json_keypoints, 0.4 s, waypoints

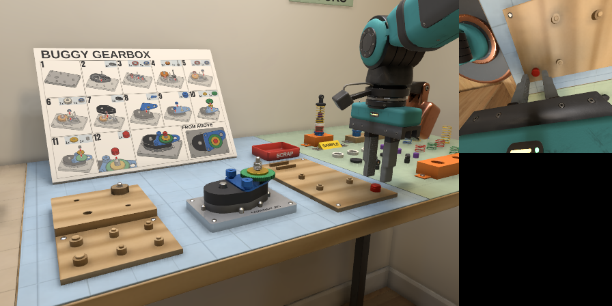R 337 -225 844, 0 0 -100, 93 -36 0, 26. Camera 132 411 1044, 64 -73 -26, -75 -66 0
{"arm": {"points": [336.7, -225.6, 963.8, 315.4, -217.0, 843.7, 358.5, -233.8, 843.8]}}

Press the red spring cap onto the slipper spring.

{"arm": {"points": [337.1, -225.3, 951.2, 315.8, -216.9, 831.2, 358.9, -233.6, 831.2]}}
